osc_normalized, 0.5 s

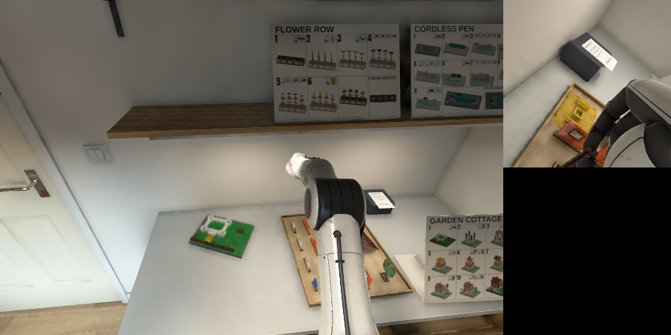R 769 -226 105, 1 0 -100, 7 -100 0, 1, tips 24 49 154, 26 81 157, 9 62 91, -14 58 81, -31 59 74. Base. Camera 32 148 824, 84 -7 -54, -9 -100 0

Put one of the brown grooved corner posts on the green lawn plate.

[0.089, 0.591, 0.187, -0.015, -0.006, 0.301, 1.00, 0.000, 0.000, 0.000, -0.001, -0.003, -0.007, 0.000, 0.007, -0.006, -0.003, 0.017, -0.016, -0.002, 0.003, -0.006, 0.000, 0.000, 0.000]
